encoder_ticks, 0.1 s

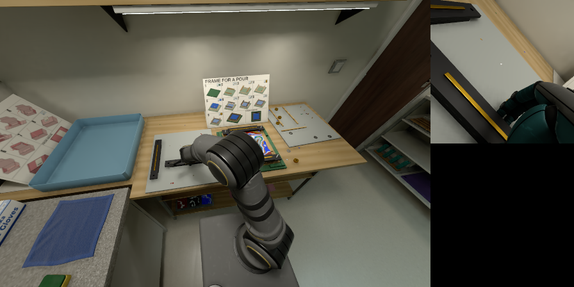R joints -41 24 -9 117 -66 17 93, 467 214 22, 0 0 -100, 100 3 0, 32, tips 14 16 104, 18 60 105, 3 61 105. Torso joints 584. Base. Head -9 49. Camera 17 148 653, 65 -10 -75, -15 -99 0
1578,2326,1946,3375,1302,2237,3104,32,14,16,104,18,60,105,3,61,105,584,0,0,2048,1950,2602

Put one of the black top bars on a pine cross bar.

1601,2302,1971,3376,1343,2255,3051,17,15,28,102,17,53,103,3,59,105,584,0,0,2048,1951,2601
